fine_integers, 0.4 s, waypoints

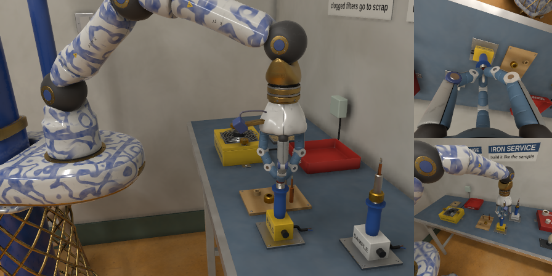R 600 -195 144, -1 0 -100, 0 100 0, 2, tips 0 -8 146, 8 5 146, -7 4 146. Base. Camera 568 -866 474, -15 92 -35, 99 15 -5
60030,-19479,14351,-11,-31360,71,169,0,-841,14587,845,482,14619,-719,434,14628,0,0,0

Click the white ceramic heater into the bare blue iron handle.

59955,-19489,15352,-14,-31367,78,0,0,-843,14589,851,435,14625,-715,382,14628,17,-2,3
